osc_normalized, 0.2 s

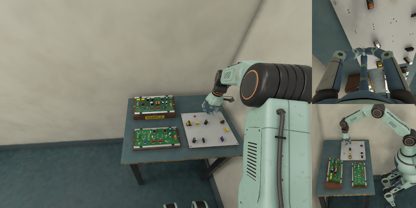R 540 -169 77, 0 0 -100, -70 71 0, 9, tips 0 -12 146, 11 6 146, -11 6 146. Base. Camera 54 204 685, 68 -5 -73, -7 -100 0

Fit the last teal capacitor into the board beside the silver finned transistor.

[-0.115, 0.283, 0.035, 0.000, 0.000, 0.000, 1.00, 0.000, 0.000, 0.000, 0.000, 0.000, 0.000, 0.000, 0.000, 0.000, 0.000, 0.000, 0.000]
